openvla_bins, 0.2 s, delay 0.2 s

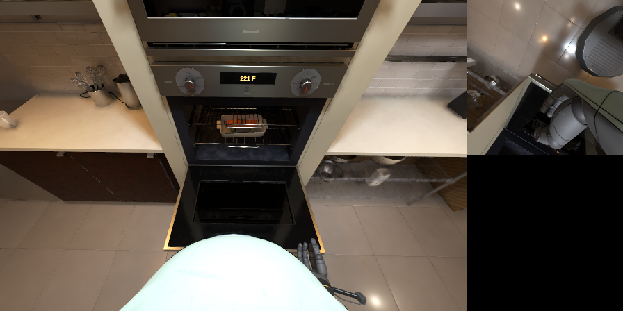R 325 378 729, 12 -71 70, -1 70 71, 36, tips 19 29 149, 27 83 150, 5 84 150, -17 84 145. Base. Head 0 50. Camera 1724, 0 -64 -77

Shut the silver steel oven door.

127 156 137 143 130 127 78 128 128 128 128 128 128 128 128 128 128 128 128 128 128 128 128 128
